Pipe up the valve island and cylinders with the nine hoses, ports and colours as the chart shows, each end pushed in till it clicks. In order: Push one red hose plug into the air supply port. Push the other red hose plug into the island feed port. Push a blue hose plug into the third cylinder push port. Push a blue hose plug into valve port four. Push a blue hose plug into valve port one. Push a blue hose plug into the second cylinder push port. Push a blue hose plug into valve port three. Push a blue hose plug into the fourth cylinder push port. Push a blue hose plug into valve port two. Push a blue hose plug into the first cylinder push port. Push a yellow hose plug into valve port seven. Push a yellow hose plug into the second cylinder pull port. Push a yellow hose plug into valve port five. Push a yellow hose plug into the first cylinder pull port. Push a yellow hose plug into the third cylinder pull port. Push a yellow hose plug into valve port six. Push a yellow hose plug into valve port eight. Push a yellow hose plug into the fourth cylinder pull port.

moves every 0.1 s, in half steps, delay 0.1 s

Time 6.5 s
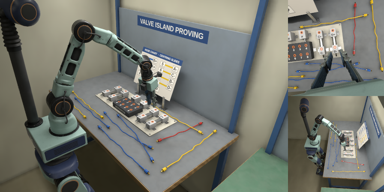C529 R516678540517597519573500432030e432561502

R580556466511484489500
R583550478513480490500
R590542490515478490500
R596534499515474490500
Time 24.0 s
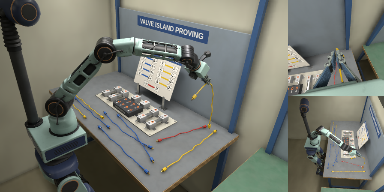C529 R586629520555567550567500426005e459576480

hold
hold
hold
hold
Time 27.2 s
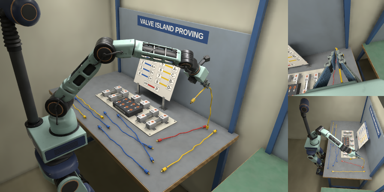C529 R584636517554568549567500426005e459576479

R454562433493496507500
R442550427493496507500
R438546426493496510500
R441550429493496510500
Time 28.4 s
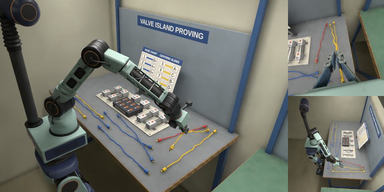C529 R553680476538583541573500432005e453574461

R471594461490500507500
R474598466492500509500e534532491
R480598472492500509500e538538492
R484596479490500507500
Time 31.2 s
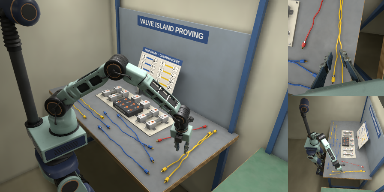C529 R553707477512596527591500458030e472590469

R526488542485466504500
R525488541483466503500
R525488541484466502500
R525490538484466502500
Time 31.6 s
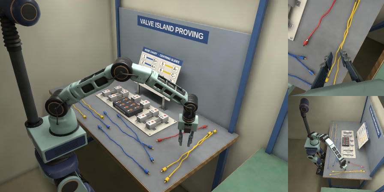C529 R559704486503599517599500483030e477596478

R522490538484468502500
R522490541483468500500
R523492539483466497500
R522492538484466496500
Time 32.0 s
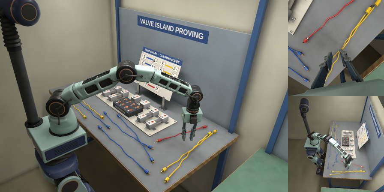C529 R564702495499600504600500509030e480603487

R522492538484466496500
R520492539484466496500
R520494539486466495500
R522494538484468493500
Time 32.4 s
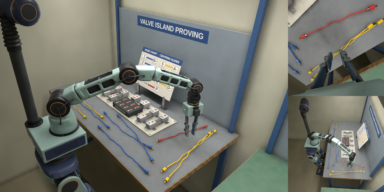C529 R569700503503600493594500535030e482609496

R522492538486466492500
R519492538486466492500
R517494537487468490500
R519494538489468489500
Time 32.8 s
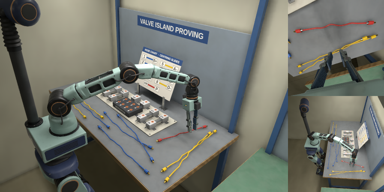C529 R573699511511598483582500557030e481611503

R520494536487466487500
R519494535487466487500
R519496535490466487500
R519496532490466487500
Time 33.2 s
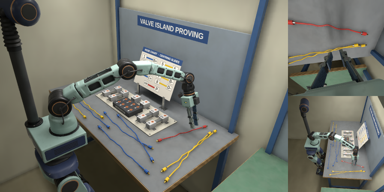C529 R577698519525595479565500576030e479609509

R519496532491466486500
R517496534493468485500
R516498532493468485500
R519500532494466486500
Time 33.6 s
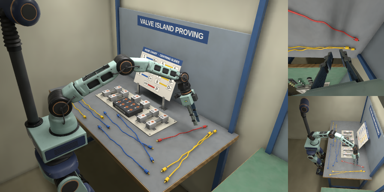C529 R581697527540590481543500590030e475605513

R520500531496466485500
R519502529497466483500
R517502528497466483500
R517504528498468484500
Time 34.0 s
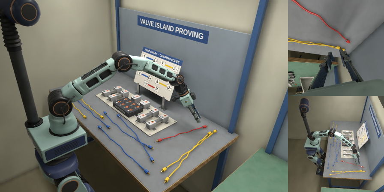C529 R586697534554583490518500598030e473601514

R519508527500468483500
R519512524500466483500
R519518521501466484500
R519524518504466484500
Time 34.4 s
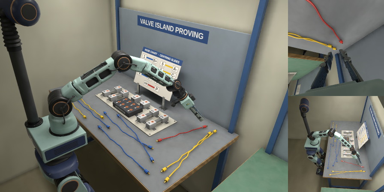C529 R589699540565576505493500600030e473600513

R520538514504466484500
R519550510504466484500
R516548507504472487500
R510538501504480490500
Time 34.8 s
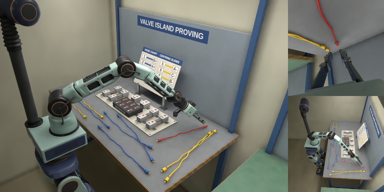C529 R594708543570568524468500595030e478605507

R507524501503488494500
R506516500503492497500
hold
R499502499
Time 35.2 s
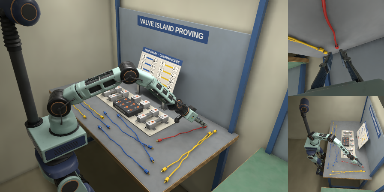C529 R595713543570564531460500592030e482610502

hold
hold
hold
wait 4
R510520513500504500497
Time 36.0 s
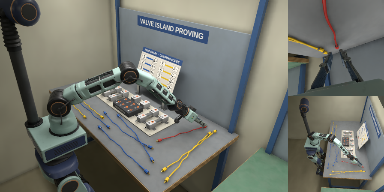C529 R595713543570564531460500591030e482611501

R519536524500508500500
R519538521500508500500
R513526513
R507516504
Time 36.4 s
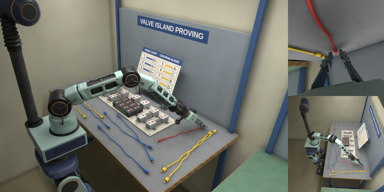C529 R598720546571565528464499593027e483618507

R506510503
hold
hold
hold
hold
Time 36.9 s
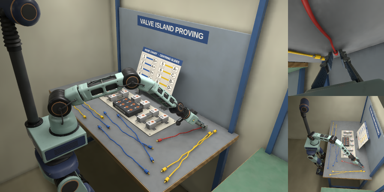C529 R599721547571564528464500593027e483621507

R500500500500500500473
hold
hold
hold
hold
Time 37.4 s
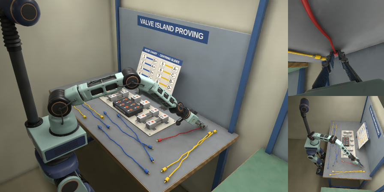C529 R599721547571564528464500593016e483621508

hold
R500486500499500501500
R500464500497500506500
R493434499496500510500
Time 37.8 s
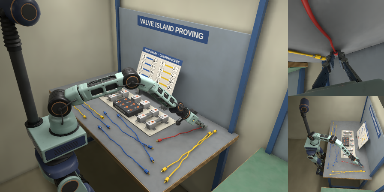C529 R599720547571565528464500593015e483620507

R482412496496498513500
R466400495496494513500e484426434
R453402491496492513500e475422440
R445406488496492513500e469424442
